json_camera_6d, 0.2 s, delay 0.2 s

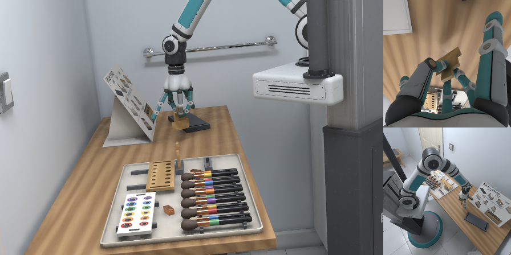R -43 -51 1961, 7 97 24, 70 12 -70, 3, tips 0 -9 145, 100 -32 140, 6 9 146, -6 9 146, -100 -33 140. Base. Camera 571, -10 -96 -26
{"arm": {"position": [-0.043, -0.051, 1.961], "rotation": [0.706, -0.223, 0.672, 0.704, 0.123, -0.699], "gripper": 0.003, "thumb": [0.000, -0.009, 0.145], "index": [0.100, -0.032, 0.140], "middle": [0.006, 0.009, 0.146], "ring": [-0.006, 0.009, 0.146], "little": [-0.100, -0.033, 0.140]}, "base": [0.000, 0.000, 0.000]}

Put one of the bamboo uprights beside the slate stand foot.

{"arm": {"position": [-0.056, -0.077, 2.067], "rotation": [0.825, -0.189, 0.532, 0.561, 0.176, -0.809], "gripper": 0.025, "thumb": [0.000, 0.023, 0.118], "index": [0.100, -0.032, 0.140], "middle": [-0.011, -0.016, 0.122], "ring": [0.011, -0.015, 0.123], "little": [-0.100, -0.032, 0.140]}, "base": [0.000, 0.000, 0.000]}
